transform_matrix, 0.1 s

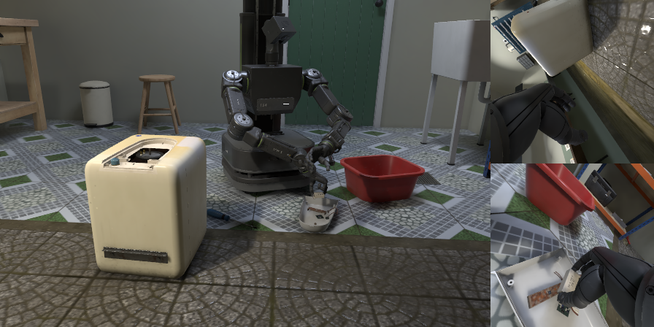R 445 99 95, 0 0 -100, 20 98 0, 25, tips 13 13 104, 13 64 105, 5 38 53, -9 35 47, -18 35 43. L 730 -53 321, 95 -18 -26, 19 98 2, 45, tips 13 -11 105, 18 -68 106, 3 -68 105, -10 -69 102, -23 -70 91. Base. Camera 1923 -677 779, -91 26 -31, 28 96 0
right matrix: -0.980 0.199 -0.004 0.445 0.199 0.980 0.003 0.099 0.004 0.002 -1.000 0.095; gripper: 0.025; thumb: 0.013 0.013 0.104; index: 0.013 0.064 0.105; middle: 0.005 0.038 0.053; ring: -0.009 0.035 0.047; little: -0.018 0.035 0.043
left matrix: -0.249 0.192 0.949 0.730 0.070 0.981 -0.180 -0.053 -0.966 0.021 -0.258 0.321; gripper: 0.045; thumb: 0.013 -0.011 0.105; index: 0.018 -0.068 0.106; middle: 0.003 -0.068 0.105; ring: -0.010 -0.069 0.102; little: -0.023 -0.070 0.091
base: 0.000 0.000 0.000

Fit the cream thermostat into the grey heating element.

right matrix: -0.980 0.198 -0.007 0.445 0.198 0.980 0.003 0.100 0.008 0.001 -1.000 0.109; gripper: 0.010; thumb: 0.015 0.034 0.100; index: 0.015 0.042 0.099
left matrix: -0.250 0.192 0.949 0.730 0.070 0.981 -0.180 -0.053 -0.966 0.021 -0.258 0.321; ring: -0.011 -0.069 0.102
